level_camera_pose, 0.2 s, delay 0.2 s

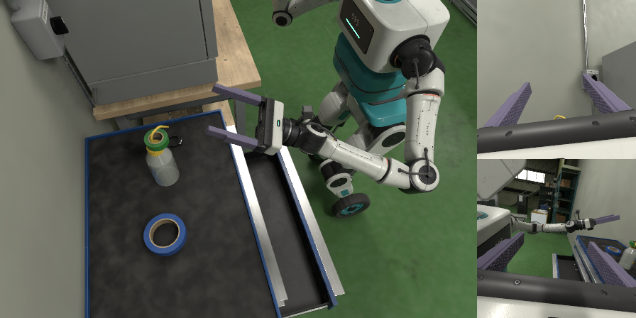R 174 608 987, 17 7 -98, -98 -1 -17, 128. L -77 591 510, -90 -44 4, 10 -11 99, 104. Camera 1186, -3 84 54, 100 4 0
R543652497517507402402499483128 L481648378410456504510489599104

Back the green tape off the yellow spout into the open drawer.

R543652497517507402402499482128 L468658380405475482487481597094
